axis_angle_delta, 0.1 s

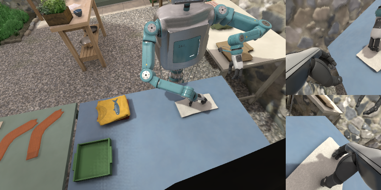R 459 -32 28, 0 0 -100, 1 100 0, 76, tips 15 1 125, 21 92 126, 4 92 125. L 413 208 198, 5 0 -100, -100 7 -5, 36, tips 15 -21 124, 21 -72 125, 4 -73 125. Base. Camera 948 -444 938, -60 4 -80, 23 97 -12

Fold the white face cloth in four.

right position: 0.0 0.0 -0.4; rotation: 0.06 -0.12 -0.99 0.1; thumb: 0.0 0.0 0.0; index: 0.0 0.0 0.0; middle: 0.0 -0.1 0.0
left position: 0.0 0.0 0.0; thumb: 0.0 0.0 0.0; index: 0.0 0.0 0.0; middle: 0.0 -0.1 0.0
base: 0.0 0.0 0.0
